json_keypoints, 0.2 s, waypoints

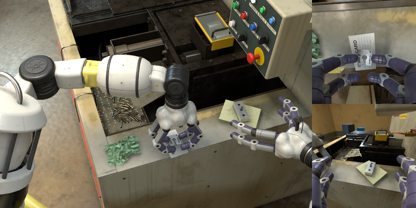R 970 -276 951, 41 87 -26, 91 -42 0, 202, tips 29 -117 234, 29 117 235, -29 117 234, -29 -117 234. L 759 -35 825, -7 -8 -99, 76 -65 0, 35, tips 29 31 211, 29 -29 211, -29 -22 208, -29 23 208. Camera -37 -477 2101, 55 37 -75, 56 -83 0
{"right": {"points": [920.6, -381.0, 982.7, 869.1, -229.1, 951.6, 1069.9, -323.1, 950.6], "thumb": [29.5, -117.1, 234.2], "index": [29.5, 116.8, 234.9], "middle": [-29.5, 117.4, 234.1], "ring": [-29.5, -116.8, 234.4]}, "left": {"points": [766.9, -25.1, 944.5, 779.6, -52.5, 825.1, 737.9, -16.8, 825.1], "thumb": [29.5, 31.5, 210.8], "index": [29.5, -29.0, 211.5], "middle": [-29.5, -22.4, 208.4], "ring": [-29.5, 22.5, 208.5]}}

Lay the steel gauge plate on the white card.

{"right": {"points": [920.7, -380.9, 982.7, 869.1, -229.1, 951.7, 1070.0, -322.9, 950.6], "middle": [-29.5, 117.9, 234.2], "ring": [-29.5, -117.3, 234.0]}, "left": {"points": [766.1, -24.5, 936.5, 773.2, -47.0, 817.1, 742.8, -21.0, 817.1], "thumb": [29.5, 27.6, 209.3], "index": [29.5, -22.2, 208.5], "middle": [-29.5, -22.3, 208.5], "ring": [-29.5, 22.4, 208.6]}}
